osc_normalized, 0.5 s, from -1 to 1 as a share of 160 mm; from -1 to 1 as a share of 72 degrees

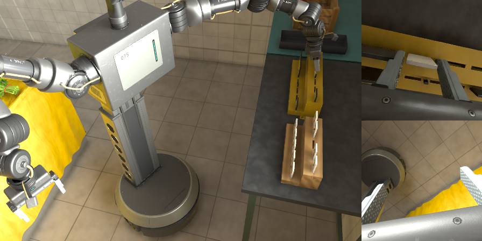R 319 -567 346, 0 0 -100, 0 -100 0, 110. L 541 734 149, 26 13 -96, 45 -89 1, 51. Base. Camera 965 -564 1154, -51 45 -74, 72 69 -8

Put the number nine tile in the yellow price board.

[0.000, 0.000, 0.000, 0.000, 0.000, 0.000, -1.00, 0.019, -0.058, 0.238, 0.000, 0.003, 0.000, 0.11, 0.000, 0.000, 0.000]
